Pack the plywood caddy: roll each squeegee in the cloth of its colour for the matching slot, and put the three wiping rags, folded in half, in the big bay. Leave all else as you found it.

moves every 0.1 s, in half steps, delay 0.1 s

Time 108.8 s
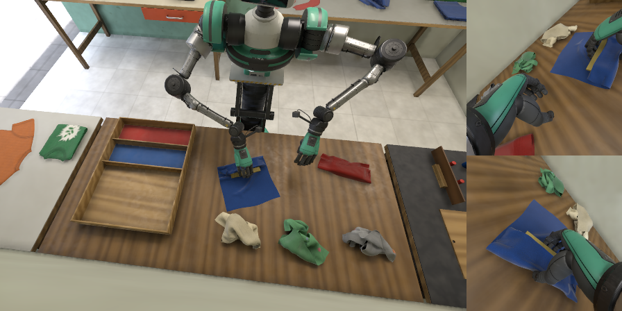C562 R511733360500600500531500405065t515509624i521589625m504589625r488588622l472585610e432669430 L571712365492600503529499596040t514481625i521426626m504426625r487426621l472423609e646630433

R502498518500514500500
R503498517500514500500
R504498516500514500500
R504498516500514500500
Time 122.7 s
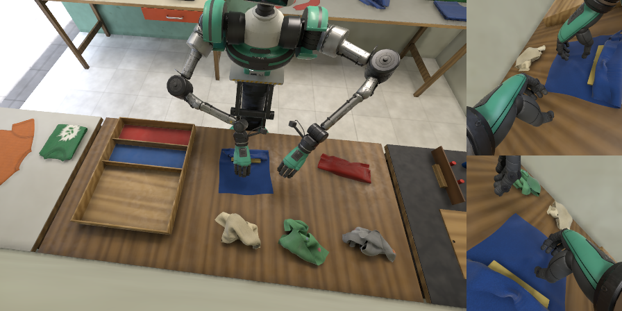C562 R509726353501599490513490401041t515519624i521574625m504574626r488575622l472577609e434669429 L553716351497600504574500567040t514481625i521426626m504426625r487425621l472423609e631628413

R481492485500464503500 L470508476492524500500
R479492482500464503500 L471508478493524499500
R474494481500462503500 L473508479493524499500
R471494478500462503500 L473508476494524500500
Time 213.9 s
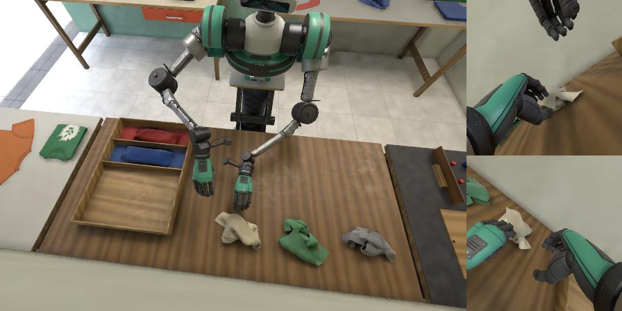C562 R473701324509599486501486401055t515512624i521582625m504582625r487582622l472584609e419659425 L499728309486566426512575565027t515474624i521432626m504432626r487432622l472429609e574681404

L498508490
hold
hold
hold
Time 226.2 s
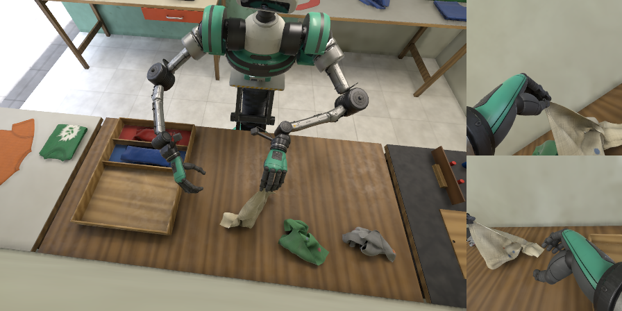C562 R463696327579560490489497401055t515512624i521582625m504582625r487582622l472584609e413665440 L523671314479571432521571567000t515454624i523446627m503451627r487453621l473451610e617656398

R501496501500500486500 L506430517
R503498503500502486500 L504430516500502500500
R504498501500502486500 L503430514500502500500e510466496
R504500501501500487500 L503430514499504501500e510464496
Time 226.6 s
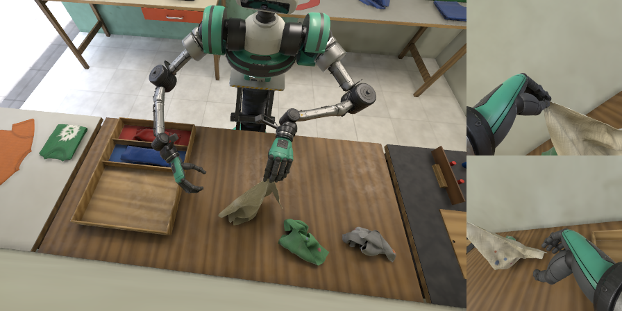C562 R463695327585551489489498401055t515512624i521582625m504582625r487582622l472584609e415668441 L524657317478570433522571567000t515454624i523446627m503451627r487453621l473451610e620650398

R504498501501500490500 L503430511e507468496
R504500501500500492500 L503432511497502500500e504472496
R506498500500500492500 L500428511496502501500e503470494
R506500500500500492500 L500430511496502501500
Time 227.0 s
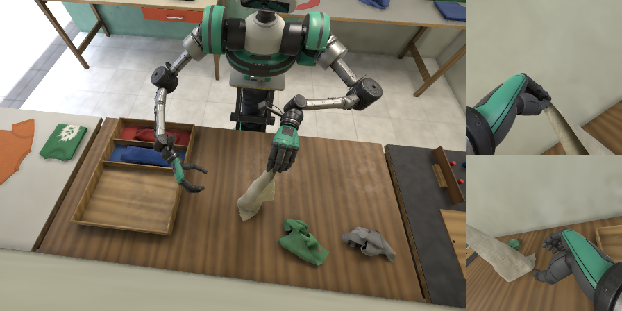C562 R464695328589545489489499401055t515512624i521582625m504582625r487582622l472584609e416670441 L525643319476569432523572565000t515454624i523446627m503451627r487453621l473451610e621644397

R506500500500500492500 L502432510496502501500
R504498501500500492500 L503438508497502500500
R504498501500500492500 L502448507497502500500
L500460506
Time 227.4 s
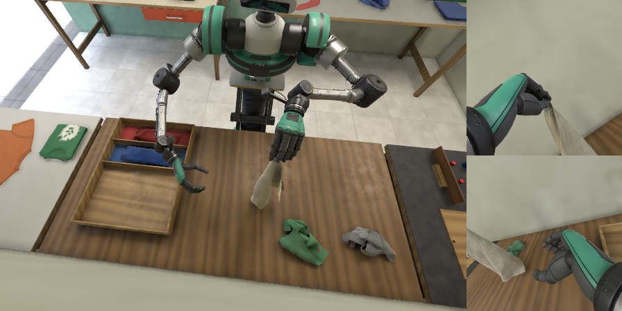C562 R465695328591539490489500401055t515512624i521582625m504582625r487582622l472584609e417672441 L525630321475568431523574564000t515454624i523446627m503451627r487453621l473451610e621639396

R503500500500500497500 L500472503499502501500
L500486500
hold
hold
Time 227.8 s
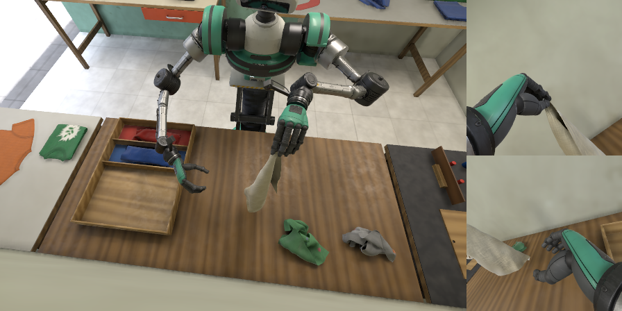C562 R466695328592538489489500401055t515512624i521582625m504582625r487582622l472584609e418672441 L525625321474567430523574563000t515454624i523446627m503451627r487453621l473451610e621638396

hold
hold
hold
hold
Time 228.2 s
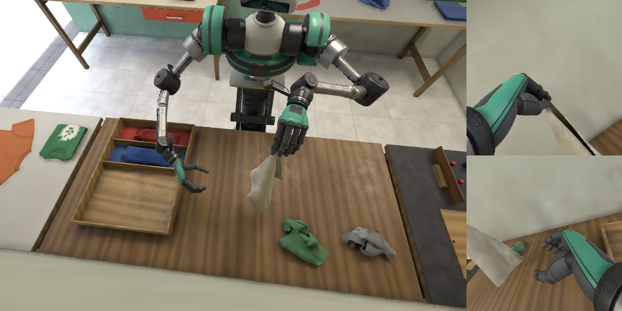C562 R466695328592538489489500401055t515512624i521582625m504582625r487582622l472584609e418672441 L525625321474567430523574563000t515454624i523446627m503451627r487453621l473451610e621638396

hold
hold
hold
hold
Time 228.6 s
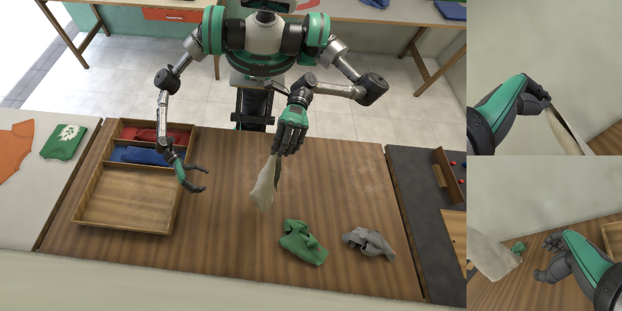C562 R466695328592538490489500401055t515512624i521582625m504582625r487582622l472584609e418672441 L525625321474567430523574563000t515454624i523446627m503451627r487453621l473451610e621638396

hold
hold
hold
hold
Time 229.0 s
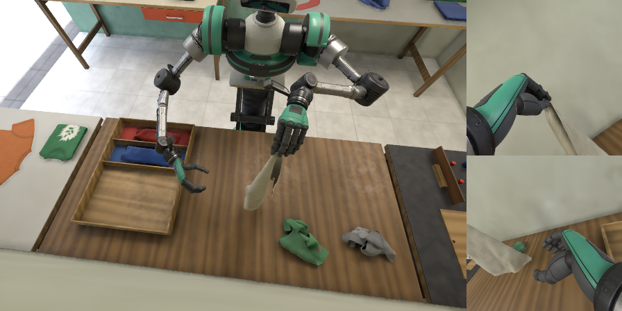C562 R466695328592538489489500401055t515512624i521582625m504582625r487582622l472584609e418672441 L525625321474567430523574563000t515454624i523446627m503451627r487453621l473451610e621638396

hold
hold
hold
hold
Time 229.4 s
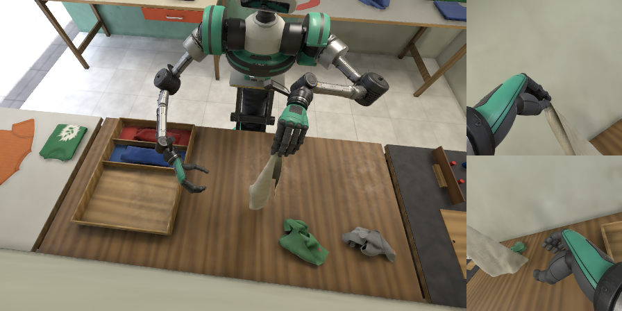C562 R466695328592538489489500401055t515512624i521582625m504582625r487582622l472584609e418672441 L525625321474567430523574563000t515454624i523446627m503451627r487453621l473451610e621638396

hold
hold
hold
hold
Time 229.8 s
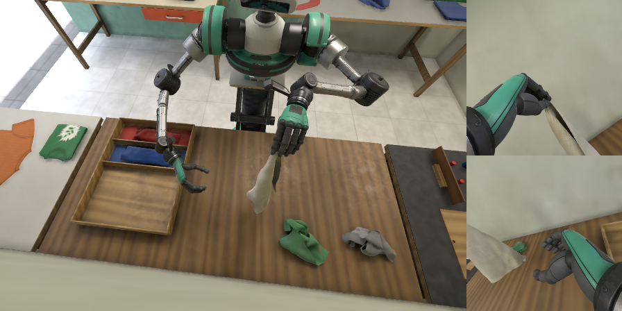C562 R466695328592538489489500401055t515512624i521582625m504582625r487582622l472584609e418672441 L525625321474567430523574563000t515454624i523446627m503451627r487453621l473451610e621638396

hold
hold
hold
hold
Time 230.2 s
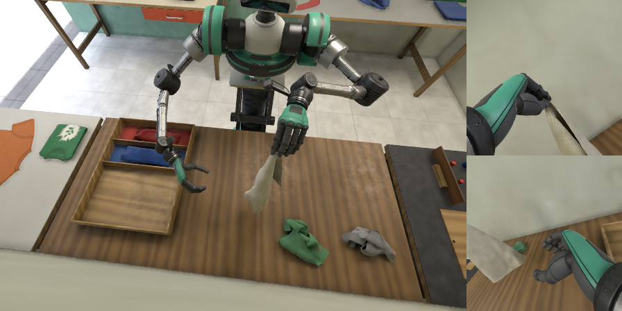C562 R466695328592538489489500401055t515512624i521582625m504582625r487582622l472584609e418672441 L525625321474567430523574563000t515454624i523446627m503451627r487453621l473451610e621638396

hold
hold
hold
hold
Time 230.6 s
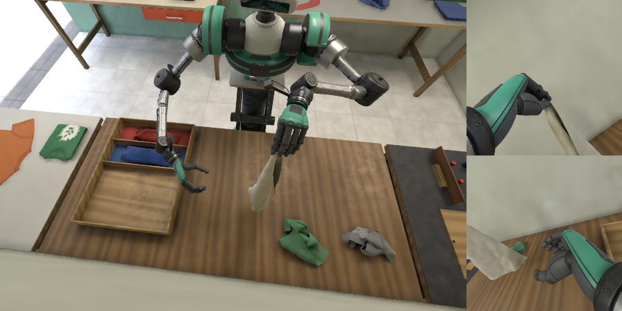C562 R466695328592538490489500401055t515512624i521582625m504582625r487582622l472584609e418672441 L525625321474567430523574563000t515454624i523446627m503451627r487453621l473451610e621638396

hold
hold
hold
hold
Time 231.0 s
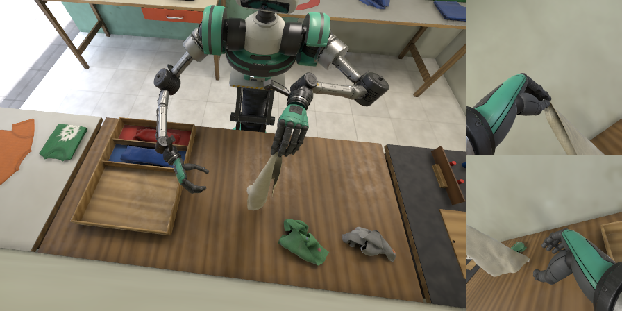C562 R466695328592538490489500401055t515512624i521582625m504582625r487582622l472584609e418672441 L525625321474567430523574563000t515454624i523446627m503451627r487453621l473451610e621638396

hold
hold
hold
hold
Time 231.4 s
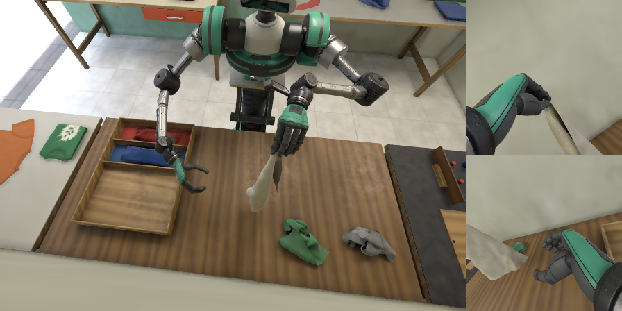C562 R466695328592538489489500401055t515512624i521582625m504582625r487582622l472584609e418672441 L525625321474567430523574563000t515454624i523446627m503451627r487453621l473451610e621638396

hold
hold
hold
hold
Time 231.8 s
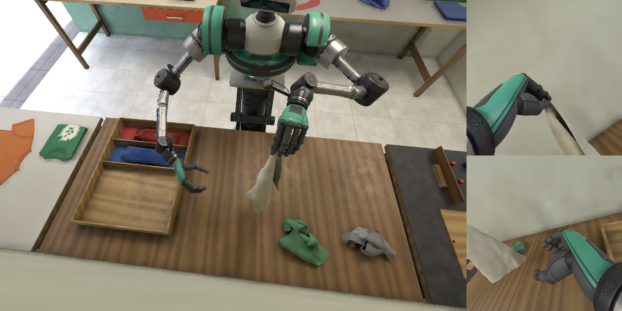C562 R466695328592538489489500401055t515512624i521582625m504582625r487582622l472584609e418672441 L525625321474567430523574563000t515454624i523446627m503451627r487453621l473451610e621638396

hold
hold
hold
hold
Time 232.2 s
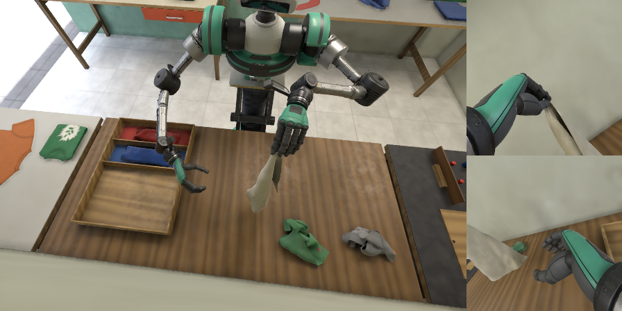C562 R466695328592538489489500401055t515512624i521582625m504582625r487582622l472584609e418672441 L525625321474567430523574563000t515454624i523446627m503451627r487453621l473451610e621638396

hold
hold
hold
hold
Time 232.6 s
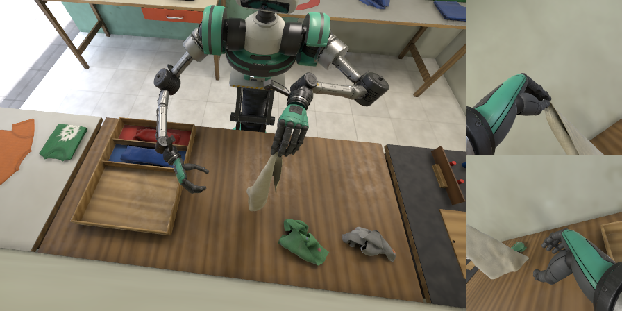C562 R466695328592538490489500401055t515512624i521582625m504582625r487582622l472584609e418672441 L525625321474567430523574563000t515454624i523446627m503451627r487453621l473451610e621638396

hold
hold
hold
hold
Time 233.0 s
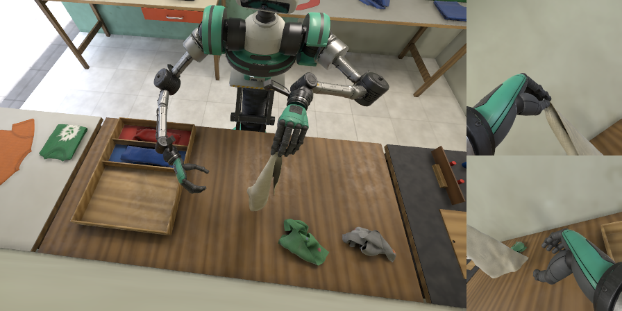C562 R466695328592538490489500401055t515512624i521582625m504582625r487582622l472584609e418672441 L525625321474567430523574563000t515454624i523446627m503451627r487453621l473451610e621638396

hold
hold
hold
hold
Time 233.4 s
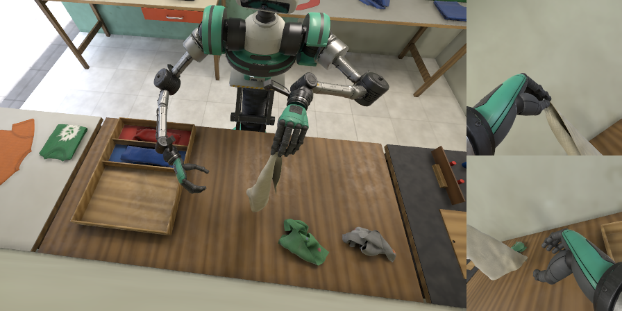C562 R466695328592538490489500401055t515512624i521582625m504582625r487582622l472584609e418672441 L525625321474567430523574563000t515454624i523446627m503451627r487453621l473451610e621638396

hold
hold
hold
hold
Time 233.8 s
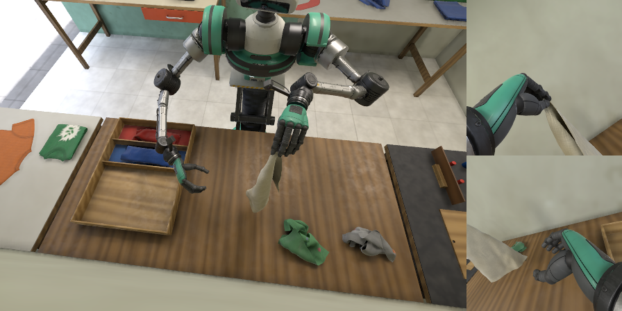C562 R466695328592538489489500401055t515512624i521582625m504582625r487582622l472584609e418672441 L525625321474567430523574563000t515454624i523446627m503451627r487453621l473451610e621638396

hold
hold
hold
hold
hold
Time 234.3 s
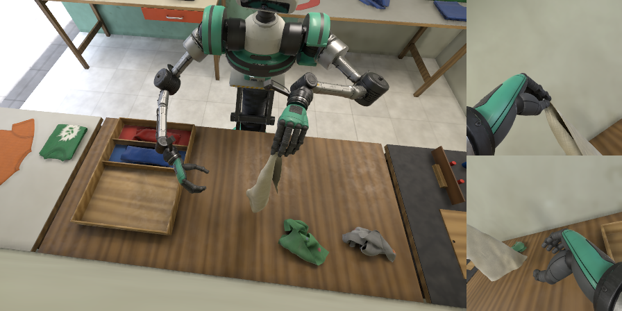C562 R466695328592538489489500401055t515512624i521582625m504582625r487582622l472584609e418672441 L525625321474567430523574563000t515454624i523446627m503451627r487453621l473451610e621638396

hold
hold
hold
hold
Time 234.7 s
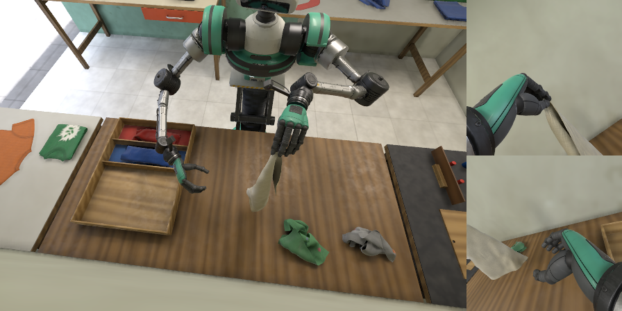C562 R466695328592538489489500401055t515512624i521582625m504582625r487582622l472584609e418672441 L525625321474567430523574563000t515454624i523446627m503451627r487453621l473451610e621638396

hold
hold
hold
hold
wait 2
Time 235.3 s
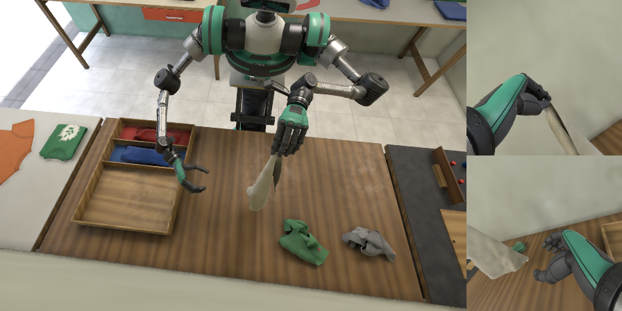C562 R466695328592538489489500401055t515512624i521582625m504582625r487582622l472584609e418672441 L525625321474567430523574563000t515454624i523446627m503451627r487453621l473451610e621638396

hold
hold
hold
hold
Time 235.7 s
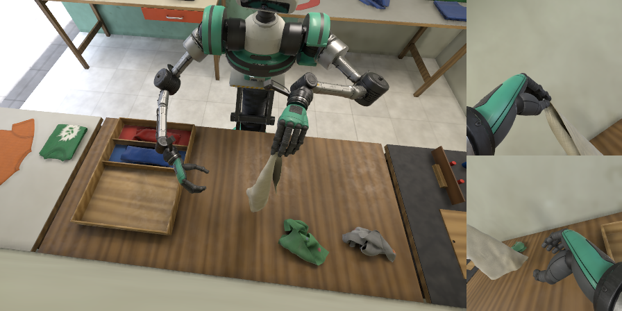C562 R466695328592538489489500401055t515512624i521582625m504582625r487582622l472584609e418672441 L525625321474567430523574563000t515454624i523446627m503451627r487453621l473451610e621638396

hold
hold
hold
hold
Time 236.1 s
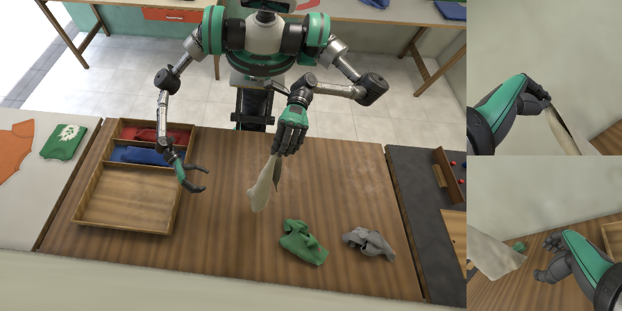C562 R466695328592538489489500401055t515512624i521582625m504582625r487582622l472584609e418672441 L525625321474567430523574563000t515454624i523446627m503451627r487453621l473451610e621638396

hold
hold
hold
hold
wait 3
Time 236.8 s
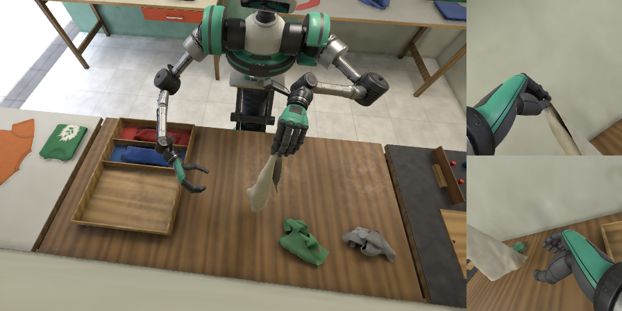C562 R466695328592538489489500401055t515512624i521582625m504582625r487582622l472584609e418672441 L525625321474567430523574563000t515454624i523446627m503451627r487453621l473451610e621638396

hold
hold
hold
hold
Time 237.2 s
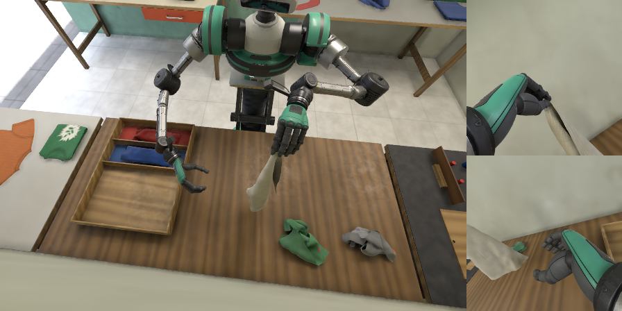C562 R466695328592538489489500401055t515512624i521582625m504582625r487582622l472584609e418672441 L525625321474567430523574563000t515454624i523446627m503451627r487453621l473451610e621638396

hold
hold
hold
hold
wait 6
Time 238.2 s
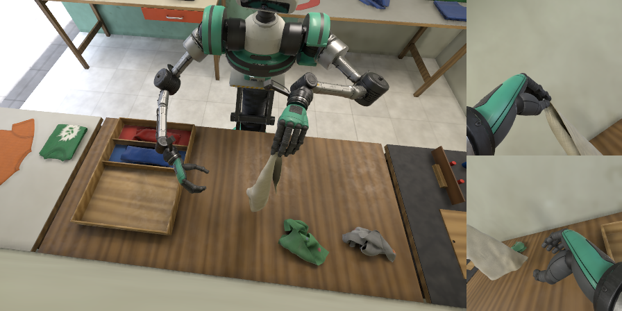C562 R466695328592538489489500401055t515512624i521582625m504582625r487582622l472584609e418672441 L525625321474567430523574563000t515454624i523446627m503451627r487453621l473451610e621638396

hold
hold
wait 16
R501500501 L500498503500502500500
R504498504 L501498504499506499500
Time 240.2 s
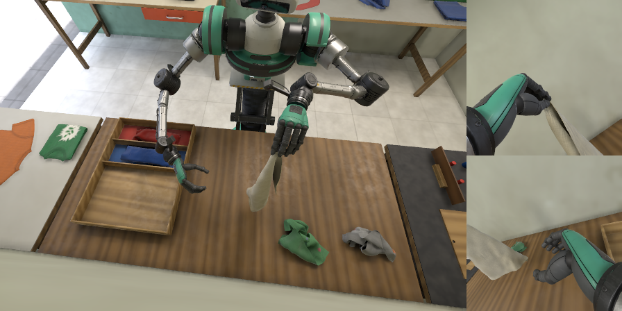C562 R466695328592538490489500401055t515512624i521582625m504582625r487582622l472584609e418672441 L525625321473567431524574563000t515454624i523446627m503451627r487453621l473451610e621638396

R507498504 L506498506500512497500
R509496506 L507500507500516497500
R510496507 L507498510499520499500
R511494508 L507500510499522499500
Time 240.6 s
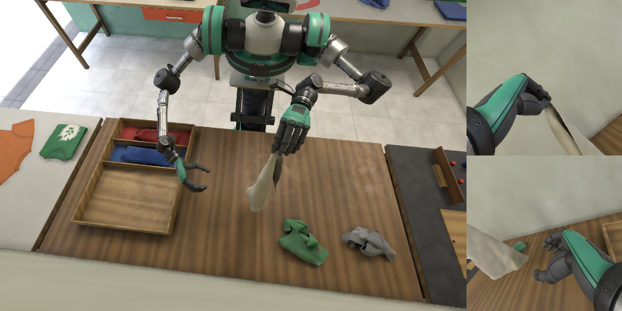C562 R468694329592538489489500401055t515512624i521582625m504582625r487582622l472584609e417672442 L526625323468567433531574559000t515454624i523446627m503451627r487453621l473451610e625638399

R511494508 L507498510500524497500e530484524
R513494507 L509500511500524497500
R510496507 L509498511499526496500
R511496508 L509502511499526496500
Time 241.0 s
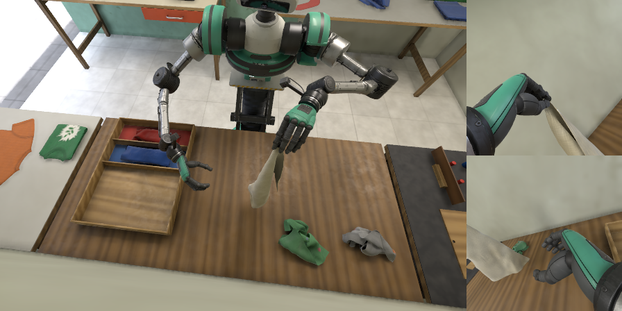C562 R470693330592538489489500401055t515512624i521582625m504582625r487582622l472584609e416672443 L527625325458568439543574553000t515454624i523446627m503451627r487453621l473451610e631635403

R511494508 L507498510500524497500m502512493
R513494507 L507498510500524497500
R510496507 L507498510499524496500
R510496507 L507498510499524496500
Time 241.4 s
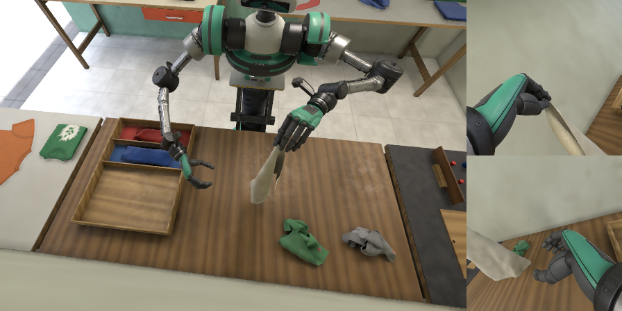C562 R472692332592538489489500401055t515512624i521582625m504582625r487582622l472584609e415671444 L528625327450568447553573544000t515454624i523446627m503451627r487453621l473451610e635631407

R511496508e492492503 L507498510500524494500
R511494508 L507498510500524492500
R510496507 L507498510500524492500
R510496507 L504498510500524492500
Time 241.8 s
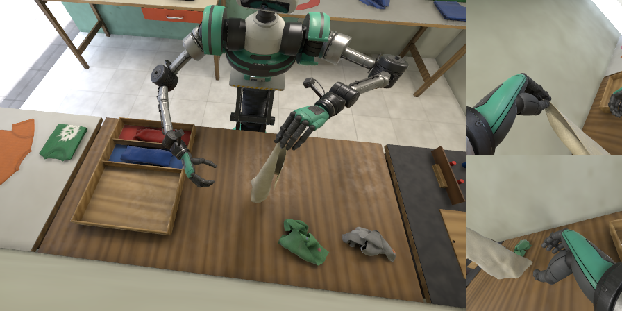C562 R475692333592538489489500401055t515512624i521582625m504582625r487582622l472584609e414670445 L530624329445571455563570534000t515454624i523446627m503451627r487453621l473451610e636628408

R509496508 L504500510500524492500
R509496508 L506500511498524490500
R510496507 L506498511497524492500
R510496507 L506498511497524492500
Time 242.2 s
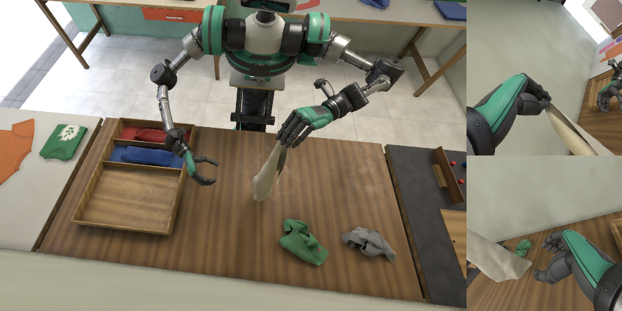C562 R477691335592538489489500401055t515512624i521582625m504582625r487582622l472584609e413669446 L531624332443574464572566522000t515454623i523446627m503451627r487453621l473451610e634632406

R510494507 L506500508500522492500
R509496508 L506498508500522492500e489502489
R507496507 L504498510500524492500e486498486
R509496508 L506496511497524492500
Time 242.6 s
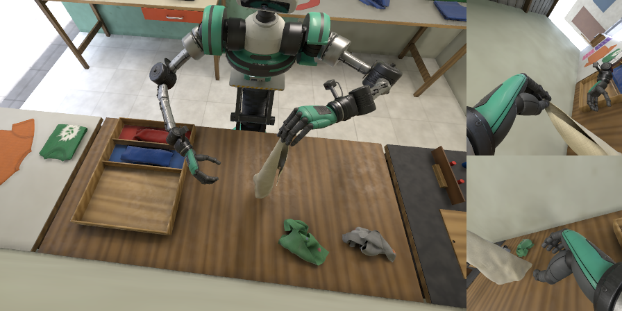C562 R478690336592538489489500401055t515512624i521582625m504582625r487582622l472584609e413668446 L532624334442577473578562510000t514454623i523446627m503451627r487453621l473451610e632632404

R510496507 L504500510498524490500
R510496507 L506500508498522490500
R510496507 L504498510497522489500
R510496507 L504498510496522490500
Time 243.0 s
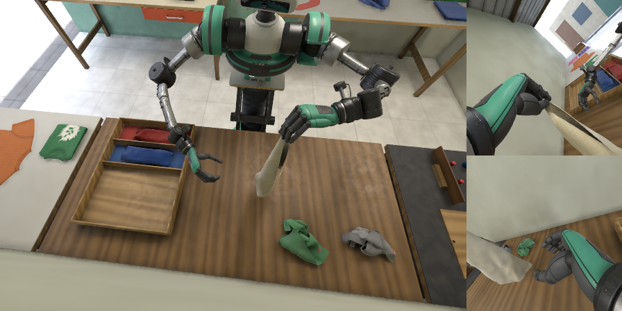C562 R480690337592538489489500401055t515512624i521582625m504582625r487582622l472584609e412668447 L533625336444581481583556496000t514454623i523446627m503450627r487453621l473451610e628632401

R509496508 L504498510496522490500
R509494508 L504500510496520490500
R510496507 L504498510494520489500
R510496507 L504498510494522489500
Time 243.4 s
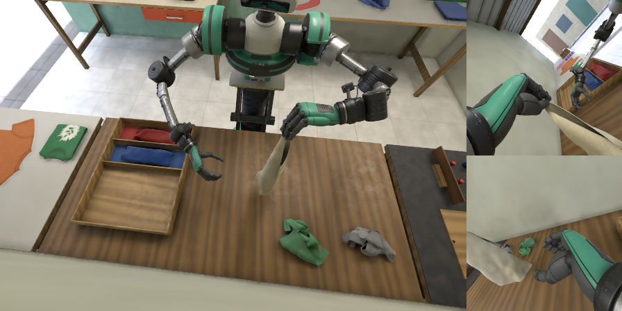C562 R482689339592538489489500401055t515512624i521582625m504582625r487582622l472584609e411667447 L534625338447584486584550481000t514454623i523446627m503450627r487453621l473451610e624631397

R507496507 L504498510494522489500
R507496507 L503498511497522489500
R510496507 L503498511497522489500
R510496507 L503498511496522490500e480478486
